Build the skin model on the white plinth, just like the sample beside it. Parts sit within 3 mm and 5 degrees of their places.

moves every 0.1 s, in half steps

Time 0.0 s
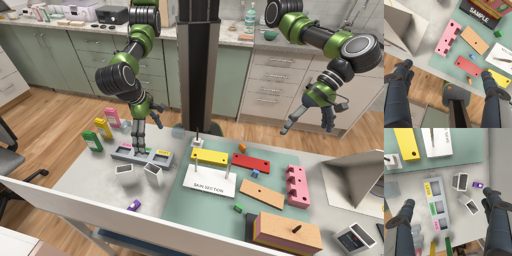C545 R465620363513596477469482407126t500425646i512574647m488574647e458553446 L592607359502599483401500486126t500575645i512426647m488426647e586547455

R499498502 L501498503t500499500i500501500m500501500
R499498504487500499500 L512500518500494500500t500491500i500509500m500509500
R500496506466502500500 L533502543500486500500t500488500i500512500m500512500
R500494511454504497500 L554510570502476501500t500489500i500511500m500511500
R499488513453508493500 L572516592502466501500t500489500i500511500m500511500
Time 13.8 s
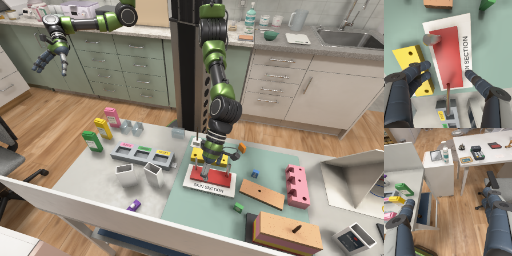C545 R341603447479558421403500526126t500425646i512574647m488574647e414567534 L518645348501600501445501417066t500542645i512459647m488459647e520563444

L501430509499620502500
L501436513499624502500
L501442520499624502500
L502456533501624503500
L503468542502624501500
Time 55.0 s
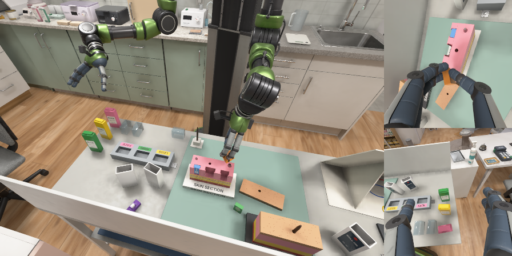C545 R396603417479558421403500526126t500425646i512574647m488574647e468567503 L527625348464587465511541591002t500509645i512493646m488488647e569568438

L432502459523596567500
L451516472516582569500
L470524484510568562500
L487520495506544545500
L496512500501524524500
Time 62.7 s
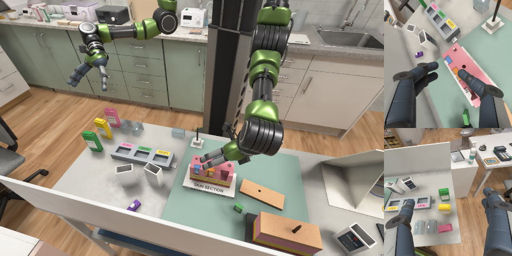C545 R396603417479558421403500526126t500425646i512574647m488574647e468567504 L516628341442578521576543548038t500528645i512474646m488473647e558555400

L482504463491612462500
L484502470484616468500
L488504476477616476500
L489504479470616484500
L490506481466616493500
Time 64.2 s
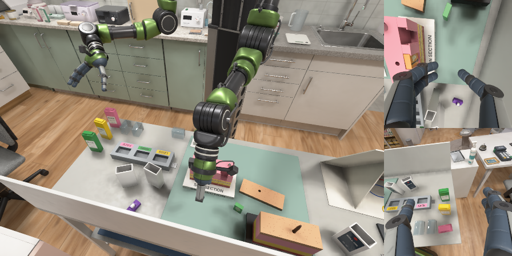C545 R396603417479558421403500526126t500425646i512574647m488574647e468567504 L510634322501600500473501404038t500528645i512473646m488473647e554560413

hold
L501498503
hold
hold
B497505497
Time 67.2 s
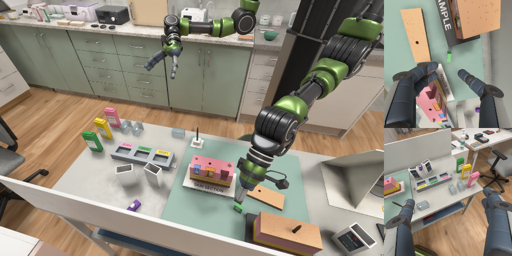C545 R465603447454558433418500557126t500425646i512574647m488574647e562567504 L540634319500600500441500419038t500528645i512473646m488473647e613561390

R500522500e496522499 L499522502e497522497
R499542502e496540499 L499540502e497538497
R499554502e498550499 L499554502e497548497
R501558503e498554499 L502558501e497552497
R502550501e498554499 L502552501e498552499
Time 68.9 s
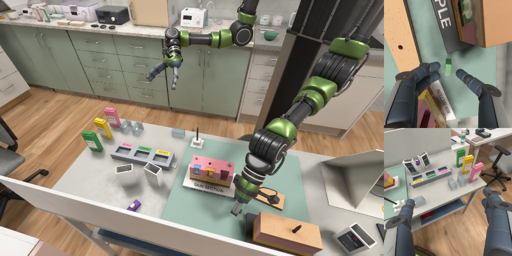C545 R465617447454558433418500557126t500425646i512574647m488574647e562581504 L540653318500600500440500420029t500524645i512478646m488479647e612573389

Li500504500m500505500
L502502501t500496500i500504500m500505500
Lt500496500i500504500m500505500
Li500504500m500505500
Lt500496500i500504500m500505500
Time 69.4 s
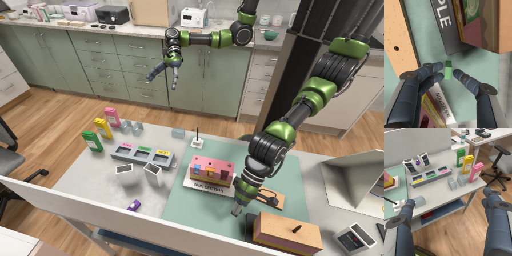C545 R465617447454558433418500557126t500425646i512574647m488574647e562581504 L540655318500600500440500420016t500518645i512483646m488486647e611573388

Lt500496500i500504500m500505500
Li500504500m500505500
Lt500501500i500504500m500501499
L502496501t500498499i500502499m500503498
L501480503500498500500t500492497i500505498m500507497
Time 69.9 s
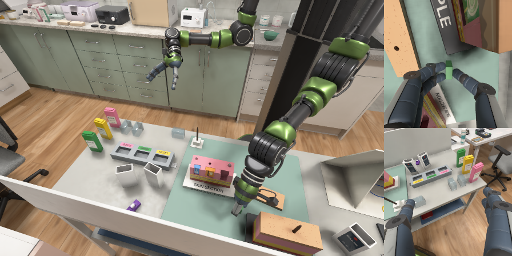C545 R465617447454558433418500557126t500425646i512574647m488574647e562581504 L540655318500600500440500420012t500516645i512487647m488489647e611573388

L500458504500494500500t500485494i500508496m500510496
L495428513503486499500t500485494i500509496m500511496
L488406525503476497500i500510496
L479398543505468498500m500512495
L471400559505462498500t500488495
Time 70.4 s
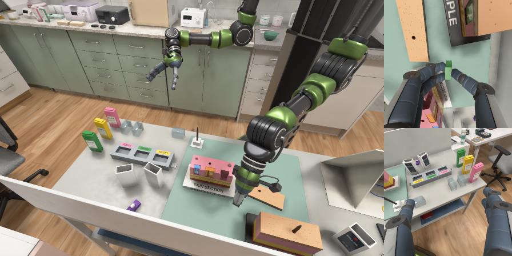C545 R465617447454558433418500557126t500425646i512574647m488574647e562581504 L538640321501600502450502413008t500514644i512488646m488490646e612574391

L463412574505462498500
L459428583506464496500
L461460577505470498500
L468488565505478498500
L482504540503486499500
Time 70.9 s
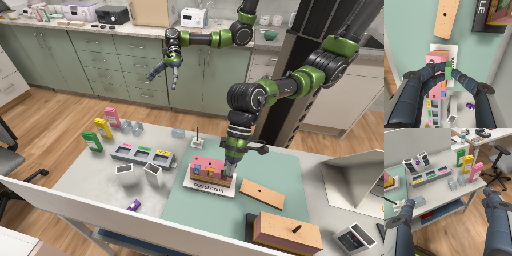C545 R465617447454558433418500557126t500425646i512574647m488574647e562581504 L531627336501600505472505404008t500514644i512488646m488490646e608574396

hold
hold
L502500501
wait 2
L502498501
hold
L500498500
hold
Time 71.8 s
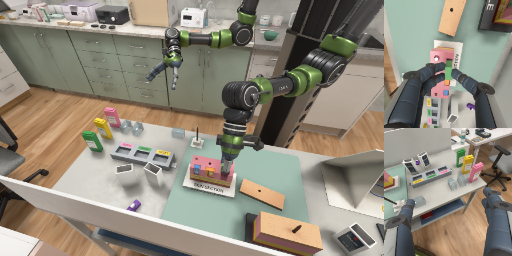C545 R465617447454558433418500557126t500425646i512574647m488574647e562581504 L529628339502600506476506403008t500514644i512488646m488490646e607574396

hold
L502498501
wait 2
L504498501500506500500
L506500502499512502500
L506500502497516503500
L504502500
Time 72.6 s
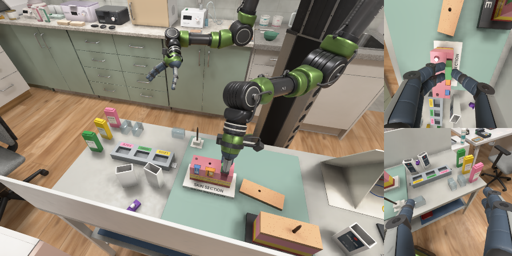C545 R465617447454558433418500557126t500425646i512574647m488574647e562581504 L529628340501600505471505405008t500514644i512488646m488490646e608574397

L502504501
L502506501
L502510501
L502512501
L502512501
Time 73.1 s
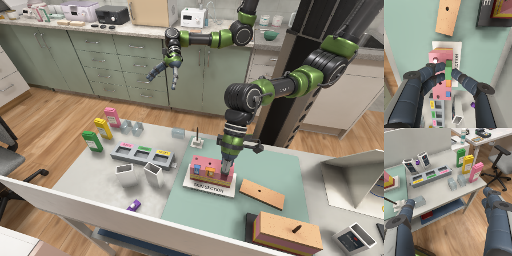C545 R465617447454558433418500557126t500425646i512574647m488574647e562581504 L529630339501600504468504405008t500514644i512488646m488490646e609575397

L502512501
L502510501
L502510501
L502510501
L502512501
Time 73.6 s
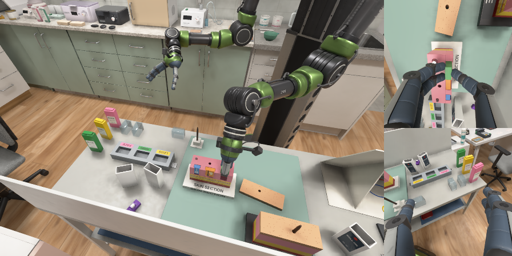C545 R465617447454558433418500557126t500425646i512574647m488574647e562581504 L529632339501600504468504405008t500514644i512488646m488490646e609575397

L502512501
L502512501
L503508499
hold
hold
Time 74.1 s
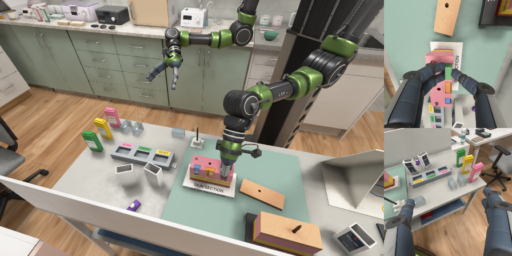C545 R465617447454558433418500557126t500425646i512574647m488574647e562581504 L529635339501600504468504405008t500514644i512488646m488490646e609575397

hold
L502500501t500491496i500508497m500509496
L502502501t500497499i500503499m500503499
Lt500501500i500499500m500499500
L504496501t500502500i500498500m500498500
L509480499t500503500i500497500m500497500
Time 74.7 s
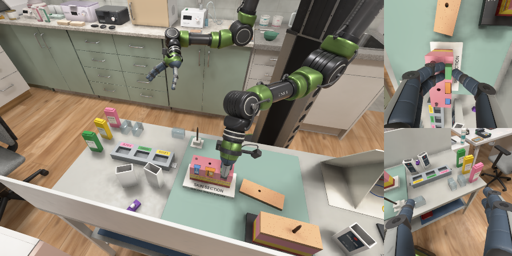C545 R465617447454558433418500557126t500425646i512574647m488574647e562581504 L529635339501600504468504405012t500516645i512486646m488488647e609575397

L520468497500502500500t500504500i500496500m500496500
L554480489500506500500t500512500i500488500m500486500
L591506482498508499500t500520501i500480500m500478500
L615534476497512501500t500526501i500474500m500473500
L622550474495514502500t500523500i500476500m500475499
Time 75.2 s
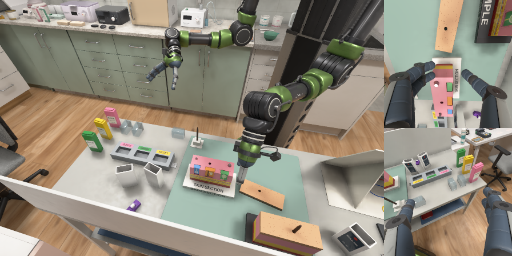C545 R465617447454558433418500557126t500425646i512574647m488574647e562581504 L544635336501600503463503407059t500539646i512464647m488464647e619578400

L615564476495514502500m500484500
L605576478496514500500
L584578483496512500500
L563574488
L539550494497506501500
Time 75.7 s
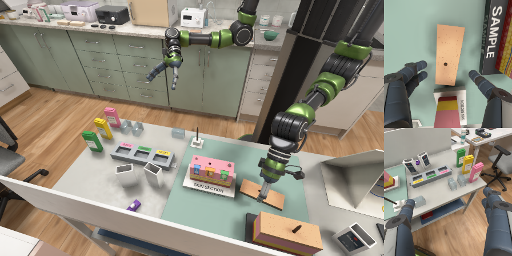C545 R465617447454558433418500557126t500425646i512574647m488574647e562581504 L562650332500600501456501410081t500549645i512452646m488452647e631581407

hold
hold
hold
hold
L500514500t500494500i500505500m500504499
L501530498
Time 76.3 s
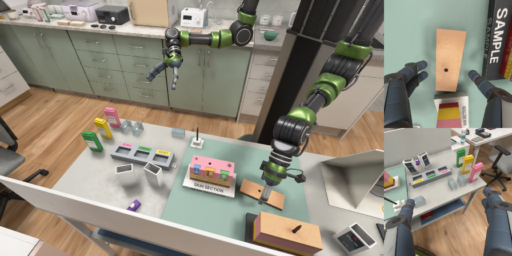C545 R465617447454558433418500557126t500425646i512574647m488574647e562581504 L564653332500600500454500411079t500549645i512453646m488453647e632581407

L501538498i500505500m500505500
L502536501t500497500m500502500
L502524501t500492500i500506500m500506500
Lt500499500i500501500m500501500
L502502501
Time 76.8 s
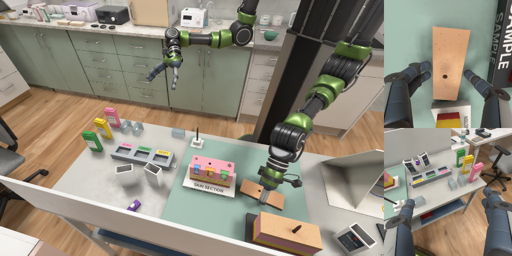C545 R465617447454558433418500557126t500425646i512574647m488574647e562581504 L564660331500600500454500411064t500540645i512460646m488459646e631581406

hold
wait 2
Lt500495500i500505500m500505500
hold
Lt500495500i500505500m500505500
Lt500495500i500505500m500505500
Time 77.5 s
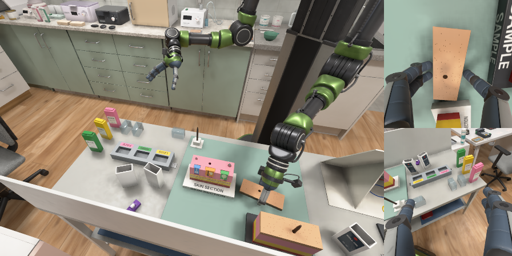C545 R465617447454558433418500557126t500425646i512574647m488574647e562581504 L564660331500600500454500411058t500538645i512463646m488463646e631581406

Lt500495500i500505500m500505500
Lt500495500i500505500m500505500
Lt500499500i500501500m500501500
Lt500494499i500504499m500504499
Lt500488498i500509499m500509499
Lt500484496i500512498m500512498
L502486501500498500500
L502462501t500484497i500513498m500513498
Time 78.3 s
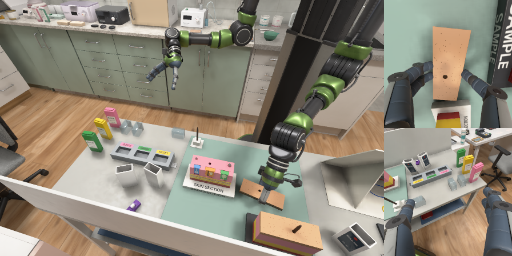C545 R465617447454558433418500557126t500425646i512574647m488574647e562581504 L564659331500600500455500411051t500534645i512466646m488466647e631581406

L496430500500494500500t500485497
L487398501500490500500
L471382502500488500500
L452378503501486498500
L426394502503484499500
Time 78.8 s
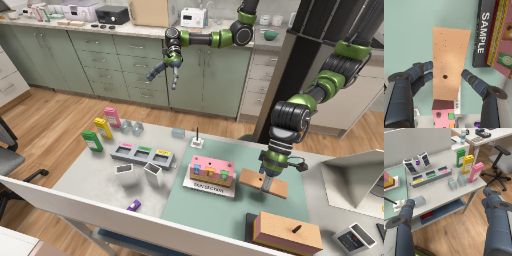C545 R465617447454558433418500557126t500425646i512574647m488574647e562581504 L558637332500600500462500408051t500534645i512466647m488466647e630581406

L402416503503482499500
L383444502502482501500
L373472502500482500500
L376492504500486500500
L393502504500490500500
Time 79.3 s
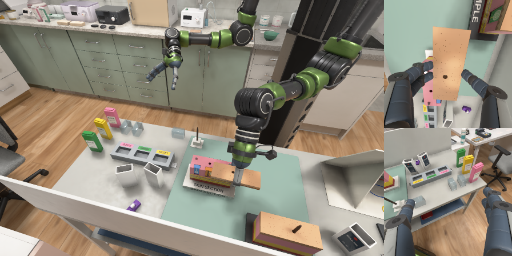C545 R465617447454558433418500557126t500425646i512574647m488574647e562581504 L533629332501600501474501404051t500534645i512466647m488466647e612575396

L426504503500494500500
L461502502
hold
hold
hold
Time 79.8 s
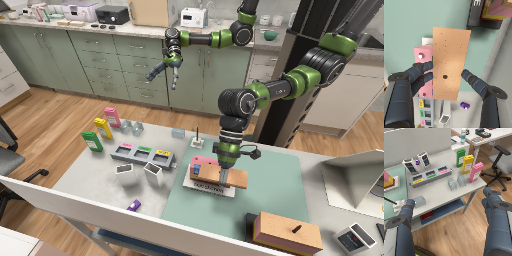C545 R465617447454558433418500557126t500425646i512574647m488574647e562581504 L525630332501600501475501403051t500534645i512466647m488466647e604572393

hold
L493500519
L486502537
L476504557
L473502565501500503500
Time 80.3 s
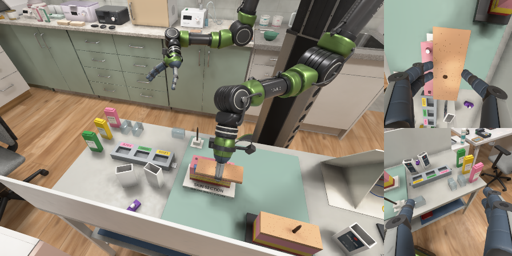C545 R465617447454558433418500557126t500425646i512574647m488574647e562581504 L523630337501600501475501403051t500534645i512466647m488466647e603572395

L474502561
L480502550
L488508532
L496514516
L500518504
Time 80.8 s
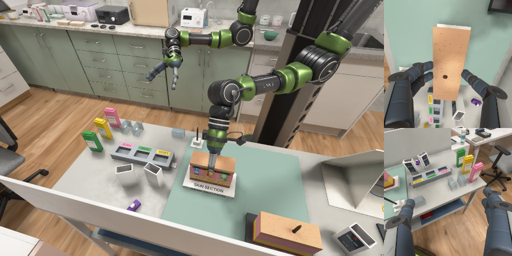C545 R465617447454558433418500557126t500425646i512574647m488574647e562581504 L519632347500600502475502403051t500534645i512466647m488466647e602572398

L502518501
L503512499
hold
hold
hold
L502500501t500489498i500510498m500510498
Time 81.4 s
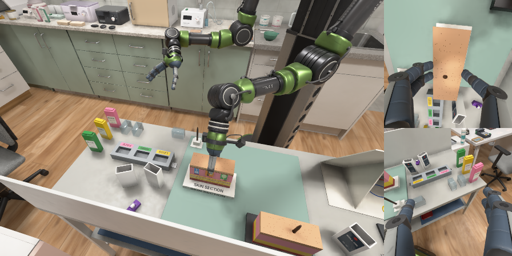C545 R465617447454558433418500557126t500425646i512574647m488574647e562581504 L519635346500600502475502403051t500534645i512466647m488466647e602572398

Lt500496500i500503500m500503500
L502500501t500501500i500499500m500499500
L502496501498500499500t500502500i500498500m500498500
L501480509498506495500t500503500i500497500m500497500
L500464522495516490500t500504500i500496500m500496500
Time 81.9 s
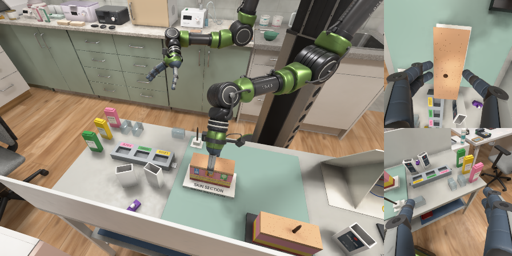C545 R465617447454558433418500557126t500425646i512574647m488574647e562581504 L519633347501600501474501404057t500537645i512463647m488463647e602572398

L496462550489538474500t500506500i500495500m500495500
L492472576480562458500
L490484593471578448500i500498500
L489492594463586447500
L492500591454588452500
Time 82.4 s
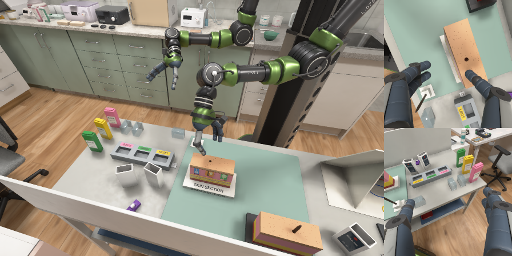C545 R465617447454558433418500557126t500425646i512574647m488574647e562581504 L517629361525595479436500423066t500542645i512459647m488459647e599572406

L496504588449588459500
L499508585443588465500
L500510582440588472500
L501514580436588482500
L501516580435588492500
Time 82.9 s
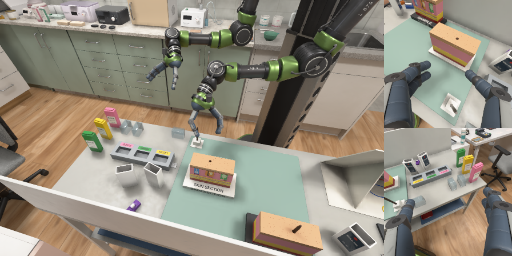C545 R465617447454558433418500557126t500425646i512574647m488574647e562581504 L516630380512564424401500485066t500542645i512459647m488459647e609577417

L504522579434588500500
L504526579434588509500
L506530573441580514500
L504534566450572517500
L504540557459562518500
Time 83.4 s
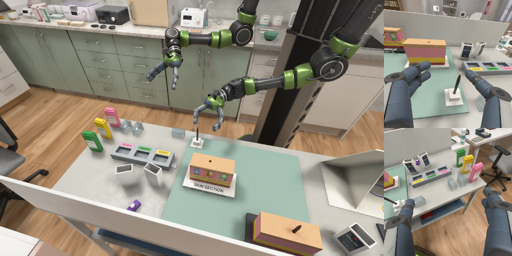C545 R465617447454558433418500557126t500425646i512574647m488574647e562581504 L515635395458524412410499543066t500542645i512459647m488459647e627581419

L502546550464556520500
L502542539474546518500
L501526526
L502510511494514504500
hold
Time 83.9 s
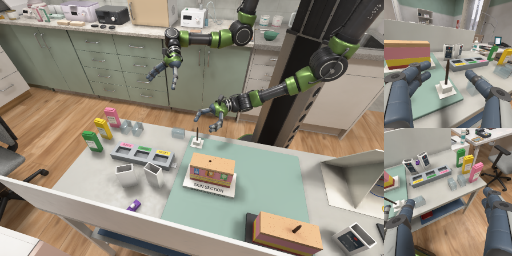C545 R465617447454558433418500557126t500425646i512574647m488574647e562581504 L514641402436507423423500564066t500542645i512459647m488459647e627581418

hold
hold
L489508485t500496501i500504500m500504500
L476518469t500488501i500512500m500512500
L467524459t500488500i500512500
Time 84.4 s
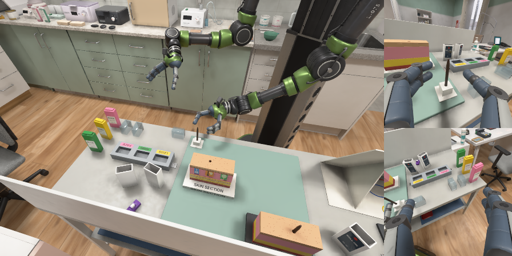C545 R465617447454558433418500557126t500425646i512574647m488574647e562581504 L512643399436507424423500564053t500535646i512466647m488465647e624580419

L468524460t500488500i500512500m500512500
L479516472t500487500i500513500m500512500
L491508486t500494500i500505500m500505500
Lt500495499i500505499m500505499
Lt500496500i500504500m500504500
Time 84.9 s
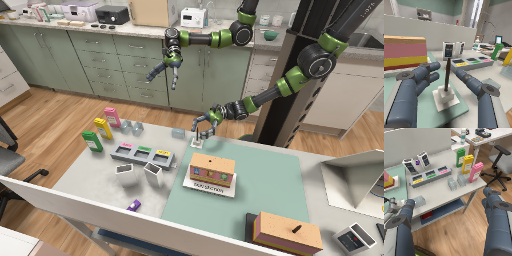C545 R465617447454558433418500557126t500425646i512574647m488574647e562581504 L508646394436507423423500564029t500523645i512478647m488477647e615578418

Lt500496499i500503499m500503499
Lt500491497i500507498m500506498
Lt500498500i500501500m500501500
Lt500497500i500503500m500503500
Lt500499501i500502501m500502501
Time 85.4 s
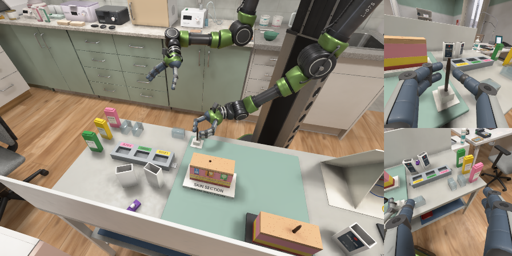C545 R465617447454558433418500557126t500425646i512574647m488574647e562581504 L508646394436507423423500564019t500517645i512482646m488481646e615578419

Lt500497501i500504501m500504501
Lt500497501i500504501m500504501
Lt500496500i500505500m500505500
Lt500495500i500506500m500506500
Lt500495500i500506500m500506500
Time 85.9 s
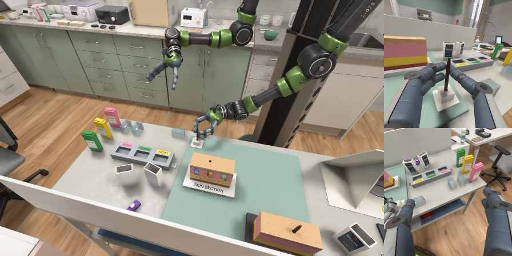C545 R465617447454558433418500557126t500425646i512574647m488574647e562581504 L508646394436507423423500564008t500512645i512488647m488487647e615578418

Lt500495500i500506500m500505500
Lt500499499i500502499m500502499
Lt500495498i500504498m500503498
Lt500493496i500506497m500505497
hold
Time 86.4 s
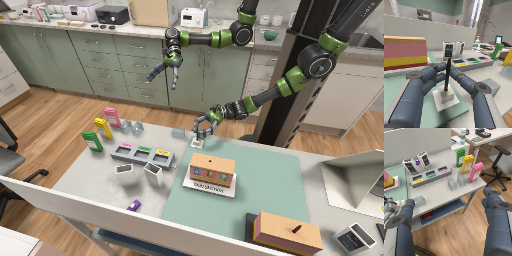C545 R465617447454558433418500557126t500425646i512574647m488574647e562581504 L508646394436507423423500564005t500511646i512490647m488489647e615578418

L503488499t500493497m500505498
L503472499499500502500
L503450497499498502500
L505436491500496500500
L508424473500490500500
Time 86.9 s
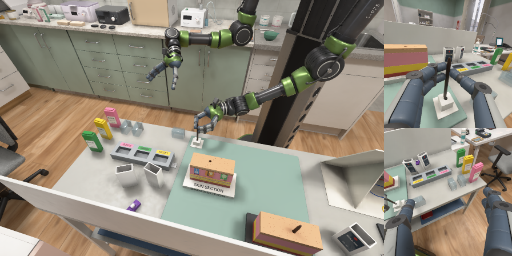C545 R465617447454558433418500557126t500425646i512574647m488574647e562581504 L508638393437507422422500563004t500510645i512490647m488489646e623580418

L513422445500482500500
L518424419500474500500
L520430405500470500500
L521438397500468500500
L522444393499466502500
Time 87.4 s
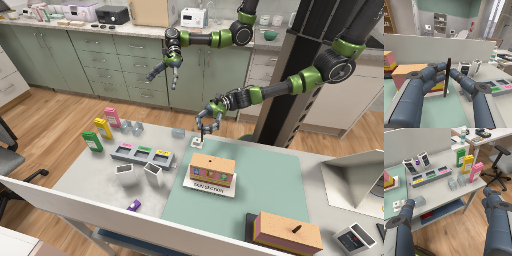C545 R465617447454558433418500557126t500425646i512574647m488574647e562581504 L511624377451507413413500549004t500510645i512490647m488489646e631581416

L523450391499466502500
L524454389500466500500
L523460397500472500500
L520470409500478500500
L515480435500486500500
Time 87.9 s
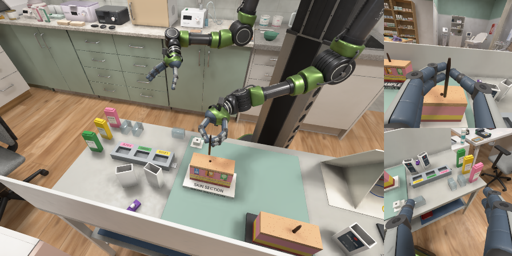C545 R465617447454558433418500557126t500425646i512574647m488574647e562581504 L516615353473507404404500527004t500510645i512490647m488489646e629581414

L509490465
L505496487
hold
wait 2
L502500501
L502504501
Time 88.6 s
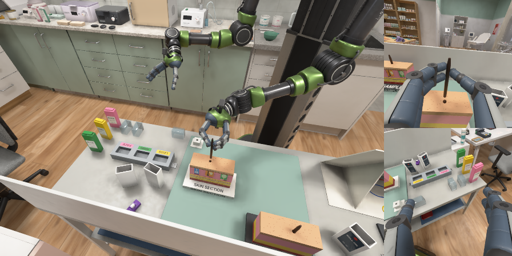C545 R465617447454558433418500557126t500425646i512574647m488574647e562581504 L517614350475507404403500525004t500510645i512490647m488489646e628581413

L502508501501500503500
L502510501
L502510501
L502510501
L503510499
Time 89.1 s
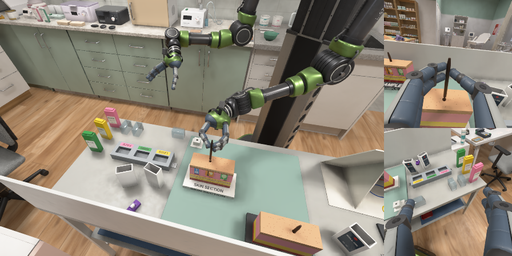C545 R465617447454558433418500557126t500425646i512574647m488574647e562581504 L517616350475508404403499525004t500510645i512490647m488489646e628581413

L503510499502500501500
L503510499
L502510501i500507497
L502512501
L502512501
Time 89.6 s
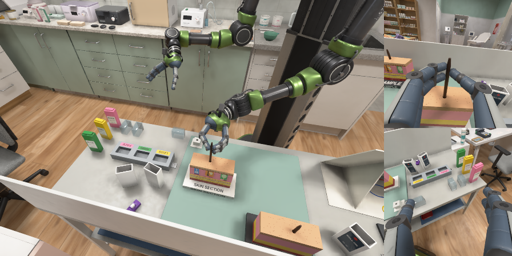C545 R465617447454558433418500557126t500425646i512574647m488574647e562581504 L517619350475508404403499525004t500510645i512490647m488489646e627581413

L502510501
hold
hold
hold
hold
L504512500
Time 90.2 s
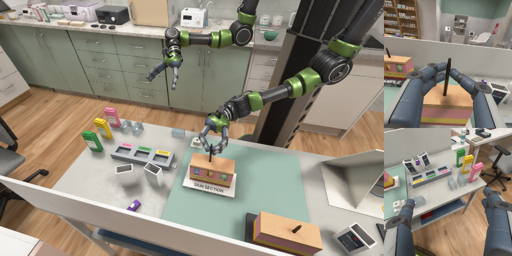C545 R465617447454558433418500557126t500425646i512574647m488574647e562581504 L517620350475508404403499525004t500510645i512490647m488489646e626581413

L504524500
L503534499
L502538501
L502538501
L502536501
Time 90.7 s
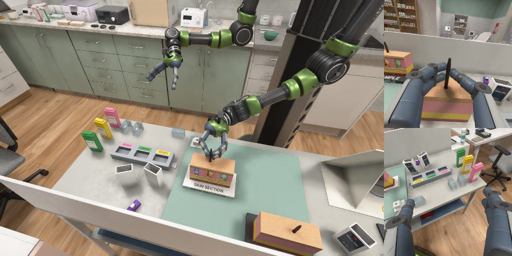C545 R465617447454558433418500557126t500425646i512574647m488574647e562581504 L517627350475508404403499525004t500510645i512490647m488489646e622580412

hold
L503512499
hold
hold
hold
Lt500495498i500505498m500504499
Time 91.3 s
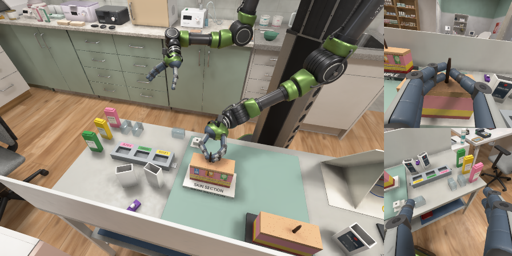C545 R465617447454558433418500557126t500425646i512574647m488574647e562581504 L517630350475508404403499525004t500510645i512490647m488489646e620580412

L502500501t500498500i500502500m500501500
Lt500501500i500499500m500499500
L504498506t500502500i500498500m500498500
L511490532t500503499i500497499m500497499
L520480566t500504500i500496500m500496500
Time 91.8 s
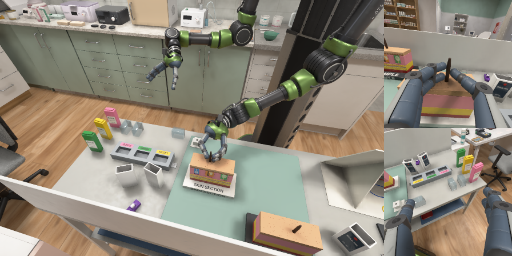C545 R465617447454558433418500557126t500425646i512574647m488574647e562581504 L517630351475508404403499525008t500513645i512488647m488487647e621580412

L527464592t500512500i500488500m500488500
L530450600t500519500i500481500m500481500
L528438593t500522500i500478500m500478500
L523436578
L515454551
